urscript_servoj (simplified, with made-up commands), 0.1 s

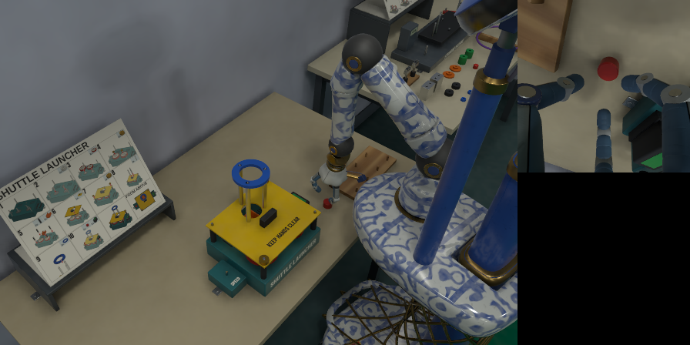R joints -25 40 -8 142 15 -9 -92, 359 59 812, 16 -8 -98, -9 99 -10, 48, tips 0 -34 146, 27 16 145, -27 16 145. Torso joints 586. Base. Camera -394 951 2022, 56 -44 -70, -62 -78 0
servoj([-0.4277, 0.6923, -0.1349, 2.4796, 0.2696, -0.1592, -1.6089])
rq_move(169)
set_thumb([0.000, -0.034, 0.146])
set_index([0.027, 0.016, 0.145])
set_middle([-0.027, 0.016, 0.145])
set_torso([0.586])
set_base([0.000, 0.000, 0.0000])

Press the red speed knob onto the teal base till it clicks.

servoj([-0.4264, 0.7485, -0.1259, 2.4846, 0.2711, -0.2333, -1.5929])
rq_move(156)
set_thumb([0.000, -0.036, 0.147])
set_index([0.031, 0.018, 0.146])
set_middle([-0.031, 0.018, 0.146])
